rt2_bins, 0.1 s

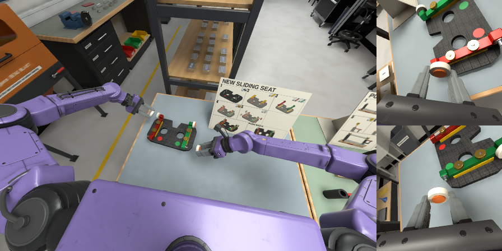R 346 -14 94, -5 77 -63, 92 -22 -34, 38. L 528 300 96, 11 -67 -74, -69 48 -53, 38. Base. Head 9 58. Camera 118 11 676, 52 8 -85, 16 -99 0

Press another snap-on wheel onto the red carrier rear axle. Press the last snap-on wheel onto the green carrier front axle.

0 130 132 118 133 122 130 177 110 135 128 118 155 138 179 128 128 128 128 128
